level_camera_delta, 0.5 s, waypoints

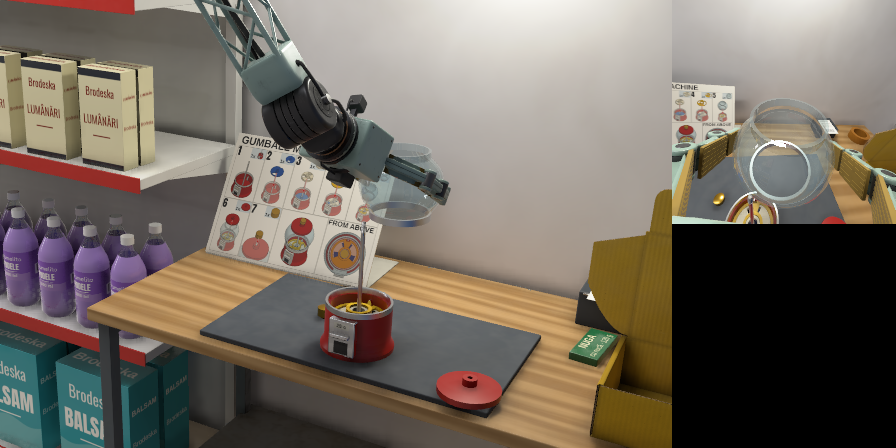R 142 463 1530, 54 51 66, 78 -2 -63, 153. Camera 789, 1 33 94, 100 -4 0

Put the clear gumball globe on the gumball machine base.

R436499488501492502490
